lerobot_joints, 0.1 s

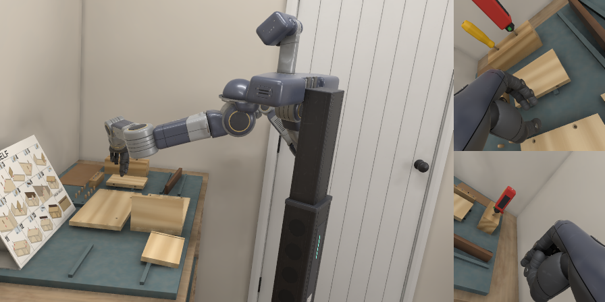R joints 98 38 -67 121 68 -69 -20, 442 -309 256, 40 14 -91, 85 31 42, 0, tips 21 44 80, 18 48 125, 6 44 75, -10 40 66, -22 39 60. L joints 37 73 -88 64 93 -52 -34, 609 144 120, 0 0 -100, -59 81 0, 20, tips 15 -29 124, 24 -64 125, 6 -64 125, -10 -40 66, -21 -39 59. Torso joints 683. Base. Camera -563 1378 678, 48 -84 -25, -85 -52 10
{"right_j1.pos": 98.1, "right_j2.pos": 38.2, "right_j3.pos": -67.0, "right_j4.pos": 121.0, "right_j5.pos": 68.5, "right_j6.pos": -69.5, "right_j7.pos": -20.3, "right_grip.pos": 0, "right_thumb_x.pos": 21.1, "right_thumb_y.pos": 44.3, "right_thumb_z.pos": 80.2, "right_index_x.pos": 17.6, "right_index_y.pos": 47.6, "right_index_z.pos": 124.5, "right_middle_x.pos": 6.3, "right_middle_y.pos": 43.7, "right_middle_z.pos": 74.5, "right_ring_x.pos": -10.2, "right_ring_y.pos": 39.8, "right_ring_z.pos": 66.4, "right_little_x.pos": -22.4, "right_little_y.pos": 38.9, "right_little_z.pos": 59.8, "left_j1.pos": 37.5, "left_j2.pos": 72.6, "left_j3.pos": -87.9, "left_j4.pos": 64.3, "left_j5.pos": 93.4, "left_j6.pos": -52.0, "left_j7.pos": -34.0, "left_grip.pos": 21, "left_thumb_x.pos": 14.7, "left_thumb_y.pos": -29.3, "left_thumb_z.pos": 124.3, "left_index_x.pos": 23.8, "left_index_y.pos": -64.3, "left_index_z.pos": 125.3, "left_middle_x.pos": 6.1, "left_middle_y.pos": -64.0, "left_middle_z.pos": 125.4, "left_ring_x.pos": -9.7, "left_ring_y.pos": -40.0, "left_ring_z.pos": 66.3, "left_little_x.pos": -21.5, "left_little_y.pos": -39.0, "left_little_z.pos": 59.4, "t1.pos": 682.5, "forward.pos": 0.0, "left.pos": 0.0, "turn_left.pos": 0.0}

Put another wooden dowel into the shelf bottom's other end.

{"right_j1.pos": 98.2, "right_j2.pos": 38.0, "right_j3.pos": -67.2, "right_j4.pos": 120.9, "right_j5.pos": 68.4, "right_j6.pos": -69.4, "right_j7.pos": -20.5, "right_grip.pos": 0, "right_thumb_x.pos": 21.6, "right_thumb_y.pos": 44.5, "right_thumb_z.pos": 80.8, "right_index_x.pos": 16.9, "right_index_y.pos": 48.2, "right_index_z.pos": 124.5, "right_middle_x.pos": 6.4, "right_middle_y.pos": 43.7, "right_middle_z.pos": 74.4, "right_ring_x.pos": -10.1, "right_ring_y.pos": 39.8, "right_ring_z.pos": 66.3, "right_little_x.pos": -22.3, "right_little_y.pos": 38.2, "right_little_z.pos": 60.6, "left_j1.pos": 35.9, "left_j2.pos": 72.2, "left_j3.pos": -88.6, "left_j4.pos": 58.6, "left_j5.pos": 90.7, "left_j6.pos": -48.0, "left_j7.pos": -28.5, "left_grip.pos": 21, "left_thumb_x.pos": 14.8, "left_thumb_y.pos": -29.1, "left_thumb_z.pos": 124.3, "left_index_x.pos": 23.8, "left_index_y.pos": -64.5, "left_index_z.pos": 125.3, "left_middle_x.pos": 6.1, "left_middle_y.pos": -64.2, "left_middle_z.pos": 125.5, "left_ring_x.pos": -9.7, "left_ring_y.pos": -40.0, "left_ring_z.pos": 66.5, "left_little_x.pos": -20.7, "left_little_y.pos": -39.1, "left_little_z.pos": 58.6, "t1.pos": 683.6, "forward.pos": 0.0, "left.pos": 0.0, "turn_left.pos": 0.0}
